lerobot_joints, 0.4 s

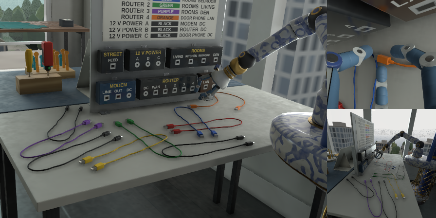R joints 34 63 48 97 -4 9 118, 662 136 860, 45 56 -70, -44 -55 -71, 31, tips 0 -23 147, 20 12 147, -20 12 146. Torso joints 538. Base. Camera -709 979 1315, 85 -41 -32, -41 -91 7
{"j1.pos": 33.8, "j2.pos": 62.8, "j3.pos": 48.2, "j4.pos": 96.7, "j5.pos": -4.5, "j6.pos": 8.5, "j7.pos": 117.8, "grip.pos": 22, "thumb_x.pos": 0.0, "thumb_y.pos": -23.3, "thumb_z.pos": 147.0, "index_x.pos": 20.1, "index_y.pos": 11.8, "index_z.pos": 146.7, "middle_x.pos": -20.3, "middle_y.pos": 11.9, "middle_z.pos": 146.4, "t1.pos": 537.7, "forward.pos": 0.0, "left.pos": 0.0, "turn_left.pos": 0.0}

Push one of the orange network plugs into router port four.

{"j1.pos": 30.9, "j2.pos": 64.4, "j3.pos": 46.8, "j4.pos": 98.0, "j5.pos": -4.1, "j6.pos": 4.0, "j7.pos": 117.7, "grip.pos": 22, "thumb_x.pos": 0.0, "thumb_y.pos": -23.2, "thumb_z.pos": 146.9, "index_x.pos": 20.1, "index_y.pos": 11.7, "index_z.pos": 146.6, "middle_x.pos": -20.4, "middle_y.pos": 11.9, "middle_z.pos": 146.4, "t1.pos": 537.7, "forward.pos": 0.1, "left.pos": -0.1, "turn_left.pos": 0.0}
